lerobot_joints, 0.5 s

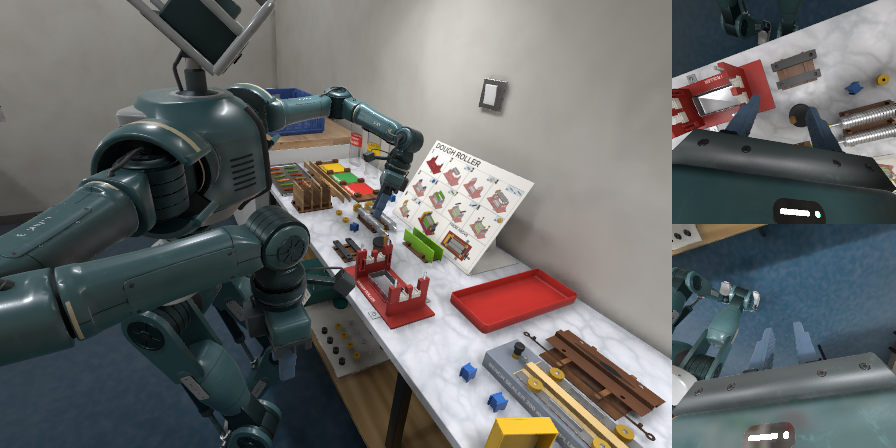R joints 90 96 -89 140 -89 90 13, 269 -346 174, 1 1 -100, 50 -86 -1, 27. L joints 95 52 -102 100 -69 87 45, 406 222 153, -31 -15 -94, -1 99 -15, 64. Torso joints 404. Base. Camera 363 -700 597, -7 88 -48, 99 10 4
{"right_j1.pos": 89.9, "right_j2.pos": 96.4, "right_j3.pos": -89.3, "right_j4.pos": 139.5, "right_j5.pos": -89.3, "right_j6.pos": 89.7, "right_j7.pos": 12.9, "right_grip.pos": 25, "left_j1.pos": 95.0, "left_j2.pos": 51.7, "left_j3.pos": -102.3, "left_j4.pos": 100.2, "left_j5.pos": -69.2, "left_j6.pos": 87.2, "left_j7.pos": 45.4, "left_grip.pos": 58, "t1.pos": 404.2, "forward.pos": 0.0, "left.pos": 0.0, "turn_left.pos": 0.0}

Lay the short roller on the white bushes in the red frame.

{"right_j1.pos": 90.0, "right_j2.pos": 96.4, "right_j3.pos": -89.2, "right_j4.pos": 139.5, "right_j5.pos": -89.2, "right_j6.pos": 89.9, "right_j7.pos": 13.0, "right_grip.pos": 25, "left_j1.pos": 95.0, "left_j2.pos": 67.2, "left_j3.pos": -100.0, "left_j4.pos": 99.2, "left_j5.pos": -82.8, "left_j6.pos": 89.1, "left_j7.pos": -5.8, "left_grip.pos": 58, "t1.pos": 403.8, "forward.pos": 0.0, "left.pos": -0.1, "turn_left.pos": 0.0}
